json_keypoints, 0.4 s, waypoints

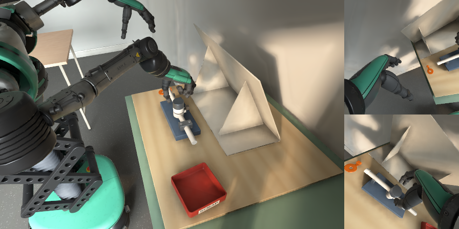R 519 -299 120, 0 0 -100, 100 -1 0, 50, tips 15 15 124, 24 79 125, 6 80 125, -10 40 66, -22 39 60. L 496 -41 261, 0 0 -100, -100 0 0, 96, tips 15 12 123, 21 -106 124, 4 -106 125, -13 -107 122, -28 -104 102. Camera 268 -786 533, 31 67 -67, 89 -46 -5
{"right": {"points": [519.4, -299.4, 239.9, 484.3, -298.8, 120.0, 554.0, -299.4, 119.9], "thumb": [15.0, 14.8, 124.1], "index": [23.6, 79.2, 125.2], "middle": [6.3, 79.8, 124.9], "ring": [-9.9, 40.0, 66.2], "little": [-21.6, 39.1, 59.7]}, "left": {"points": [495.8, -41.1, 381.0, 437.6, -41.1, 261.0, 553.6, -40.9, 260.9], "thumb": [15.1, 12.0, 123.1], "index": [21.1, -105.7, 124.2], "middle": [4.0, -106.2, 125.3], "ring": [-12.5, -106.9, 121.6], "little": [-28.1, -104.4, 102.2]}}

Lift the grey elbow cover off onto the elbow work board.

{"right": {"points": [518.4, -298.3, 213.0, 484.3, -297.6, 93.1, 551.9, -298.2, 92.9], "thumb": [15.4, 15.2, 123.8], "index": [23.6, 77.2, 125.2], "middle": [6.3, 77.8, 124.9], "ring": [-9.9, 40.0, 66.7], "little": [-20.6, 39.1, 59.7]}, "left": {"points": [495.8, -41.2, 381.0, 437.7, -41.2, 261.1, 553.7, -41.0, 260.9]}}
